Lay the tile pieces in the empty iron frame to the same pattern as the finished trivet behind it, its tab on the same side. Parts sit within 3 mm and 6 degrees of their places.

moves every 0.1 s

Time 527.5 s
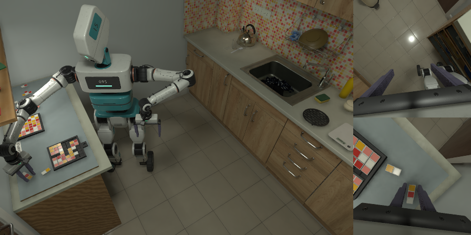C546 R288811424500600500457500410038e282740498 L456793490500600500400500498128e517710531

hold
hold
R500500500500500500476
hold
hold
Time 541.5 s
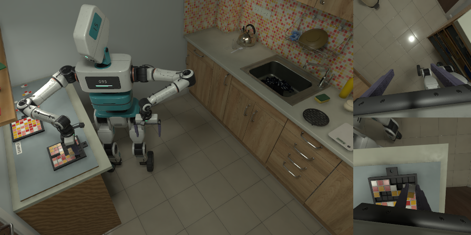C546 R349801462500600500539500408023e283740497 L456793490500600500400500498128e517710531

R510508508500483499500
R505509504500491499500
R501508501
R500505500
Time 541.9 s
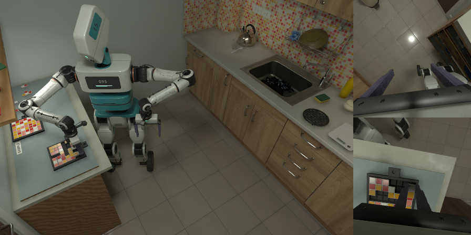C546 R352804465500600500554500416023e284741497 L456793490500600500400500498128e517710531

hold
R500501500
hold
hold
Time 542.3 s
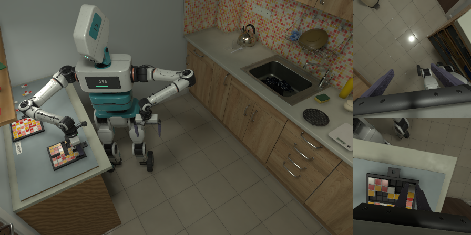C546 R352805465500600500554500416023e284742497 L456793490500600500400500498128e517710531

hold
R500502500
R500505500500499500500
R499508500
R500508500
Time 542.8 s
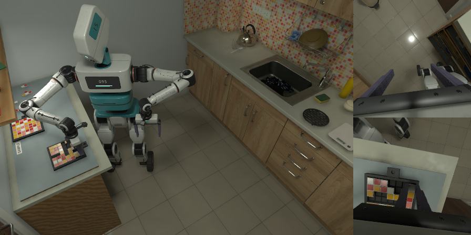C546 R352807464500600500555500416023e284743497 L456793490500600500400500498128e517710531

R500507500
R500505500499500500510
R500503500499500500509
R500501500500500500500
